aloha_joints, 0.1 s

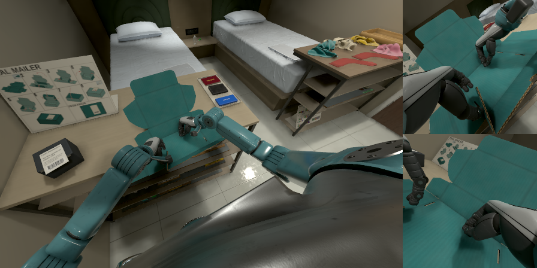R joints 26 23 -26 94 37 -54 16, 534 -131 16, 3 35 -93, 96 24 12, 0, tips 14 48 122, 21 51 126, 4 45 120. L joints 34 14 -55 110 9 -80 52, 445 -11 54, 0 -18 -98, -98 21 -4, 53, tips 16 -11 124, 21 -79 125, 4 -79 125. Torso joints 315. Base. Head -27 53. Camera 129 -33 562, 53 -27 -80, -45 -89 0
[0.600, 0.249, -0.957, 1.919, 0.153, -1.391, 0.908, 0.55, 0.016, -0.011, 0.124, 0.021, -0.079, 0.125, 0.004, -0.079, 0.125, 0.445, 0.408, -0.460, 1.640, 0.652, -0.934, 0.279, 0.00, 0.014, 0.048, 0.122, 0.021, 0.051, 0.126, 0.004, 0.045, 0.120, 0.315, 0.000, 0.000, 0.000, -0.470, 0.930]

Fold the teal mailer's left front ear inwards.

[0.622, 0.270, -0.892, 1.942, 0.266, -1.383, 0.877, 0.53, 0.018, -0.014, 0.124, 0.021, -0.079, 0.125, 0.004, -0.079, 0.125, 0.438, 0.399, -0.470, 1.607, 0.660, -0.915, 0.266, 0.00, 0.019, 0.072, 0.110, 0.019, 0.030, 0.115, 0.005, 0.041, 0.120, 0.314, 0.000, 0.000, 0.000, -0.470, 0.930]
